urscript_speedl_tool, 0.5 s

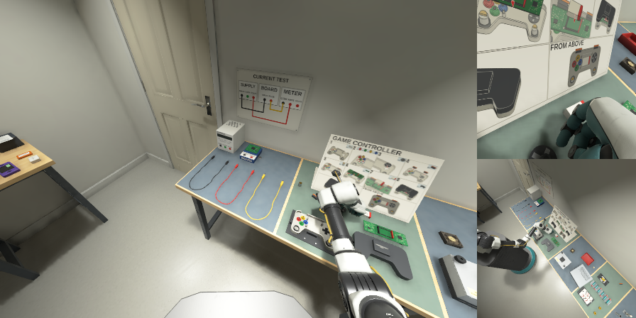R 497 669 414, -1 99 17, 100 0 2, 10, tips 17 29 106, 18 65 108, 7 44 75, -10 40 67, -22 39 60. Base. Camera 691, 0 66 76, 100 0 0

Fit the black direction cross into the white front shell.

speedl(in_tool([0.006, 0.000, 0.032, 0.00, 0.00, 0.00]), a=5)
rq_move(227)
set_thumb([0.000, 0.000, 0.000])
set_index([0.000, 0.000, 0.000])
set_middle([0.000, 0.000, 0.000])
set_ring([0.000, 0.000, 0.000])
set_little([0.000, 0.000, 0.000])
set_base([0.000, 0.000, 0.000])
